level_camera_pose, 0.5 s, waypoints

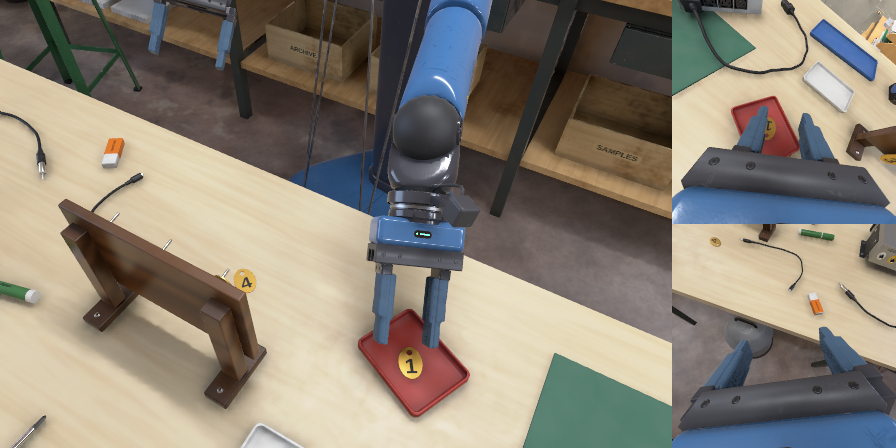R -238 463 757, -22 71 -67, -97 -24 7, 94. L 76 509 281, -11 62 -78, -98 -17 0, 44. Base. Camera 574, 0 76 65, 100 0 0
R440616439478571433403476507094 L519627320489562422402483500044 B500500500

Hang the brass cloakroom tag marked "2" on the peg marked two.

R441616439478572434403476506094 L506620325480563425447428454044 B499500500
